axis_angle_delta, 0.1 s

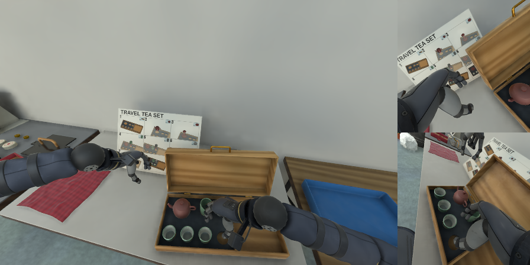R 363 -42 90, -11 13 -98, 71 70 1, 56, tips 15 12 124, 24 82 126, 6 82 125, -10 40 66, -22 39 60. L 501 242 171, 0 -18 -98, -99 16 -3, 50, tips 15 -14 124, 24 -79 125, 7 -79 125, -10 -41 66, -21 -39 60. Base. Camera 138 6 637, 81 4 -59, 5 -100 0

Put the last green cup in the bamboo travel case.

right position: 1.1 -5.5 0.4; rotation: 0.70 0.05 -0.71 0.7; thumb: 0.0 0.0 0.0; index: 0.0 0.0 0.0; middle: 0.0 -0.1 0.0; ring: 0.0 0.0 0.0; little: 0.0 0.0 0.0
left position: 0.0 -0.1 0.0; rotation: 0.98 -0.17 0.09 0.1; gripper: 5.0; thumb: 0.0 0.0 0.0; index: 0.0 0.0 0.0; middle: 0.0 0.0 0.0; little: 0.0 0.0 0.0
base: 0.0 0.0 0.0
